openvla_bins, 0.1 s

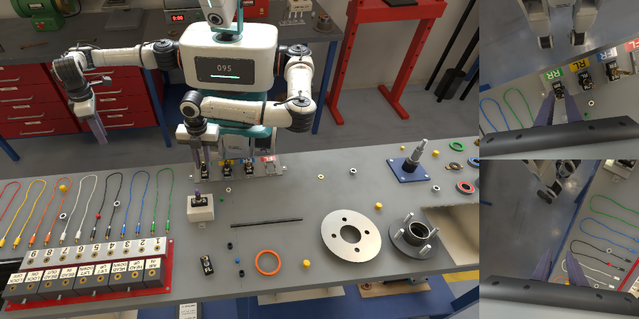R -478 -79 992, 3 69 73, 33 68 -65, 34. L -127 20 999, 3 68 73, 99 6 -10, 23. Base. Camera 797, -3 -68 -73

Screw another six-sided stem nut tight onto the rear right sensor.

128 128 128 128 128 128 68 128 128 128 127 100 98 46 128 128 128
